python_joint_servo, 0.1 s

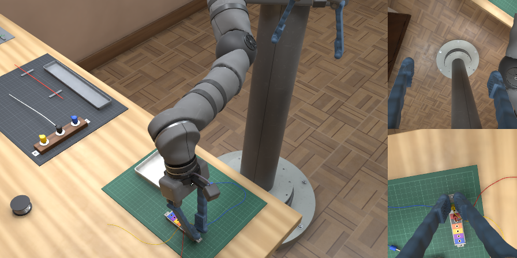R joints 59 -16 46 57 112 112 69, 720 -237 34, 21 19 -96, 76 -65 3, 6. L joints 105 17 -82 105 -114 121 -152, 415 -12 313, 0 0 -100, -35 -94 0, 124. Camera 1276 -225 879, -72 -3 -70, -5 100 1
right.servo_j([1.032, -0.280, 0.811, 0.989, 1.960, 1.952, 1.209])
right.gripper.move(0.006)
left.servo_j([1.827, 0.291, -1.435, 1.828, -1.998, 2.107, -2.652])
left.gripper.move(0.124)

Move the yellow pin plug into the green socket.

right.servo_j([1.025, -0.276, 0.818, 0.974, 1.972, 1.928, 1.220])
right.gripper.move(0.000)
left.servo_j([1.827, 0.290, -1.436, 1.826, -1.998, 2.107, -2.653])
